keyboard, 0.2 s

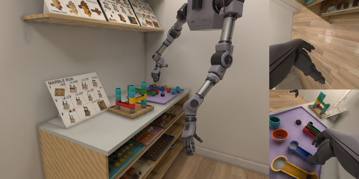R 228 380 1900, 0 100 0, -52 0 -85, 39, tips 15 20 124, 23 74 125, 5 74 125, -11 40 66, -27 38 60. L 332 562 939, 50 84 -21, 76 -31 58, 96, tips 15 12 123, 26 -105 124, 5 -106 125, -16 -106 122, -40 -102 103. Base. Camera 1224, 0 24 97, 100 0 0

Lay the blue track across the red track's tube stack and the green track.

R> f9 s2
